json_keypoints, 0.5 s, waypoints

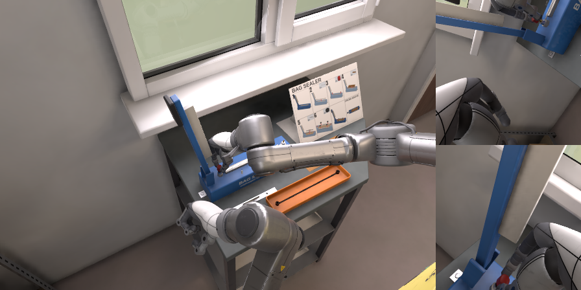R 632 -18 825, -1 10 -99, 99 13 0, 3, tips 16 36 134, 18 62 135, 7 48 68, -11 46 60. L 450 171 872, 10 57 -82, -100 7 -7, 9, tips 17 -33 122, 19 -69 123, 6 -47 80, -11 -44 71. Base. Camera 152 238 1506, 60 -32 -73, -52 -85 -5
{"right": {"points": [633.1, -30.4, 944.2, 620.3, -19.4, 824.9, 643.2, -16.5, 824.9], "thumb": [16.2, 36.0, 133.8], "index": [18.0, 62.2, 135.3], "middle": [6.8, 48.5, 67.9], "ring": [-11.0, 46.5, 60.2]}, "left": {"points": [438.8, 102.4, 970.0, 436.0, 171.8, 871.2, 464.6, 169.8, 873.1], "thumb": [16.8, -33.0, 121.8], "index": [18.5, -69.3, 123.3], "middle": [6.4, -46.6, 79.9], "ring": [-10.7, -43.8, 71.1]}, "base": [0.0, 0.0, 0.000]}

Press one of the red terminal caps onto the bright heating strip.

{"right": {"points": [633.4, -31.4, 937.2, 622.3, -20.3, 817.8, 642.2, -17.8, 817.9], "thumb": [18.2, 52.9, 128.8], "index": [20.2, 45.9, 129.2], "middle": [6.8, 48.2, 67.8], "ring": [-11.0, 46.2, 60.0]}, "left": {"points": [438.8, 102.2, 970.0, 436.1, 171.7, 871.2, 464.4, 169.7, 873.1], "thumb": [16.8, -33.0, 122.2], "index": [18.3, -68.3, 123.1], "middle": [6.3, -46.7, 79.6], "ring": [-10.7, -43.6, 70.4]}, "base": [-0.1, 0.0, 0.000]}
